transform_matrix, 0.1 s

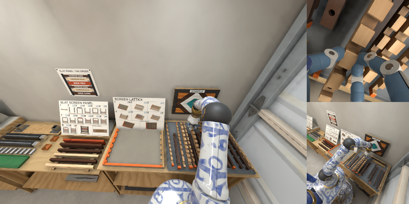R 588 -133 67, 1 0 -100, -1 100 0, 10, tips 0 -28 146, 5 2 147, -5 2 147. Base. Camera 27 154 748, 80 3 -60, 4 -100 0
matrix: -1.000 -0.010 0.008 0.588 -0.010 1.000 -0.002 -0.133 -0.008 -0.002 -1.000 0.067; gripper: 0.010; thumb: 0.000 -0.028 0.146; index: 0.005 0.002 0.147; middle: -0.005 0.002 0.147
base: 0.000 0.000 0.000

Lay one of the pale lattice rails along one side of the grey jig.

matrix: -1.000 -0.010 0.005 0.588 -0.010 1.000 -0.001 -0.133 -0.005 -0.001 -1.000 0.107; gripper: 0.028; thumb: 0.000 -0.004 0.134; index: -0.026 -0.015 0.118; middle: 0.026 -0.015 0.119
